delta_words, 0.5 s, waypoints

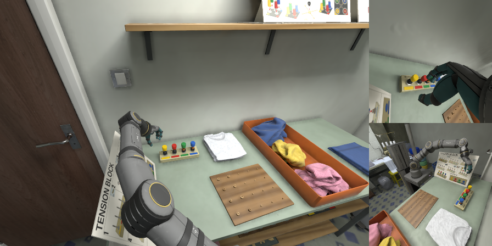R -143 485 569, 4 100 6, 53 -7 84, 40, tips 12 13 104, 20 65 105, 5 66 105. Base. Camera 1482, 0 56 83, 100 0 0

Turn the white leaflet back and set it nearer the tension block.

R left 47 up 45 near 83 tipnear 6 ccw 33 tipright 4 open 1t499499500i500500500m500500501 B500500500
